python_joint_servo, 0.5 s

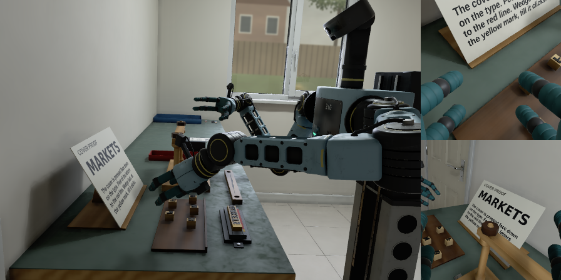R joints 10 18 38 126 -89 86 -136, 453 -279 283, 67 74 -7, 74 -65 19, 112, tips 19 -66 131, 19 66 131, -19 66 131, -19 -66 131. L joints 84 71 -92 113 -97 31 -88, 562 193 127, 60 -51 -62, -65 -76 0, 50, tips 19 33 131, 19 -33 131, -19 -33 131, -19 33 131. Torso joints 648. Base. Camera 496 932 403, -4 -98 -19, -100 3 5
right.servo_j([0.167, 0.312, 0.669, 2.206, -1.546, 1.508, -2.368])
right.gripper.move(0.112)
right.move_thumb(0.019, -0.066, 0.131)
right.move_index(0.019, 0.066, 0.131)
right.move_middle(-0.019, 0.066, 0.131)
right.move_ring(-0.019, -0.066, 0.131)
left.servo_j([1.461, 1.242, -1.609, 1.966, -1.689, 0.549, -1.535])
left.gripper.move(0.050)
left.move_thumb(0.019, 0.033, 0.131)
left.move_index(0.019, -0.033, 0.131)
left.move_middle(-0.019, -0.033, 0.131)
left.move_ring(-0.019, 0.033, 0.131)
torso.move(0.648)
base.move(0.000, 0.000, 0.000)

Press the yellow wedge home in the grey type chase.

right.servo_j([0.167, 0.312, 0.669, 2.207, -1.547, 1.508, -2.367])
left.servo_j([1.310, 1.436, -1.502, 1.822, -0.837, 0.829, -2.713])
